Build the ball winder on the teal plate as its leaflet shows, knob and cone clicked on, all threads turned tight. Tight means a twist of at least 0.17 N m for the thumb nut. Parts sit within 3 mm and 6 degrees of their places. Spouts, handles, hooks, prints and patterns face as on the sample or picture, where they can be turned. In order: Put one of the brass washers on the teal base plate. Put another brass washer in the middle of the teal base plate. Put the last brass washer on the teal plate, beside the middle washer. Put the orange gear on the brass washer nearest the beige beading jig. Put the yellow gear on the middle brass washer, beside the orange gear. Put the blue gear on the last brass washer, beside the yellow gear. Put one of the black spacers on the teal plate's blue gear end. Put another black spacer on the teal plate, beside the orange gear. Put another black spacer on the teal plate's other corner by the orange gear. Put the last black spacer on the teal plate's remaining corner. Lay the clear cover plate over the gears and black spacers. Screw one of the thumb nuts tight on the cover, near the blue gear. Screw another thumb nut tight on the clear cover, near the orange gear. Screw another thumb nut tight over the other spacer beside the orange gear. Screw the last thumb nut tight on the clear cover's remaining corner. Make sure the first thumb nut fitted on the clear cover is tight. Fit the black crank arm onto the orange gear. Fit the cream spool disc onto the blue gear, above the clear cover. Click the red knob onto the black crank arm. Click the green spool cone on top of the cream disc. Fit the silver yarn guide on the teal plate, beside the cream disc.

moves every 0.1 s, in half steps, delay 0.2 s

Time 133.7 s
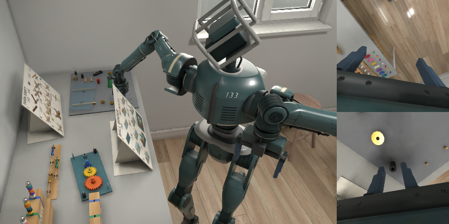C538 R435782627500600501542499591035e488676616 L567676408500600501584500446110e638643415

hold
R500500500500500500465
hold
hold
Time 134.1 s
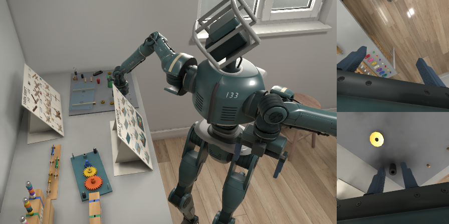C538 R435784627500600501542499591035e487678616 L567676408500600501584500446110e638643415

hold
hold
hold
hold
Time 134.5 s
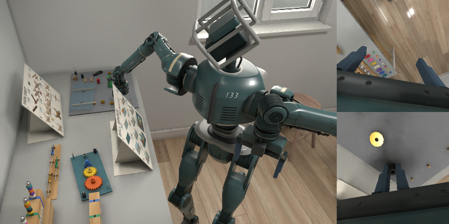C538 R435784627500600501542499591014e487678616 L567676408500600501584500446110e638643415

hold
hold
hold
R502500498
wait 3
R489478492
R471456480
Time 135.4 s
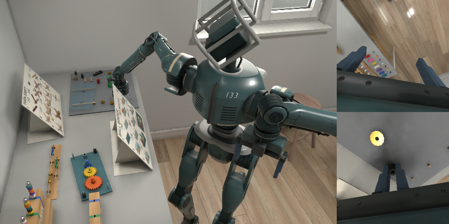C538 R435784627500600501542499591014e487677616 L567676408500600501584500446110e638643415

R447450462500498500500e478478491
R429456446500496500500e463490486
R418464440
R415468436500498500500
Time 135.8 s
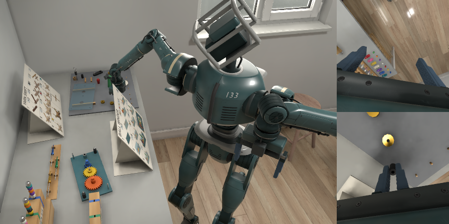C538 R429777623500600501541499591014e485674615 L567676408500600501584500446110e638643415

R418472432500498500500
R422472427500496500500e444508468
R434472417
R449470409500498500500
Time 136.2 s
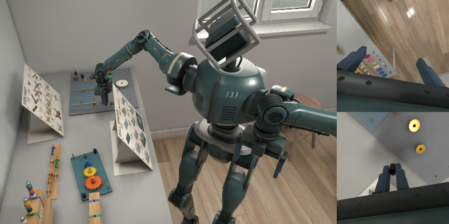C538 R411770610500600501539499592014e473673609 L567676408500600501584500446110e638643415

R468468402500498500500
R485468395500496500500
R504470394
R516472394500498500500e491504493
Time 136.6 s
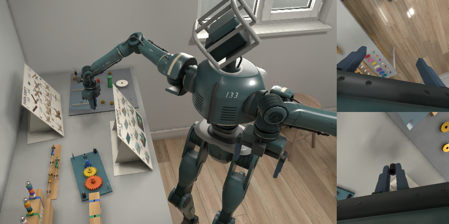C538 R400764591500600501538499593014e464673603 L567676408500600501584500446110e638643415

R526474397498498500500
R532474398498496500500
R537476399
R536474397500498500500
